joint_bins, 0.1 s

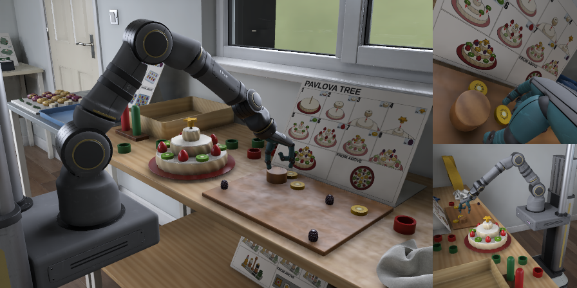R joints 14 29 4 101 -37 18 55, 573 -112 73, 4 7 -100, 84 -54 -1, 32, tips 12 8 104, 13 70 105, 6 36 62. Torso joints 468. Base. Camera -300 -832 515, 63 71 -32, 75 -66 -1

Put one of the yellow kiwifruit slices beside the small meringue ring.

129 132 126 122 129 132 128 102 128 128 128 128 128 128 128 128 128 128 128 128 128
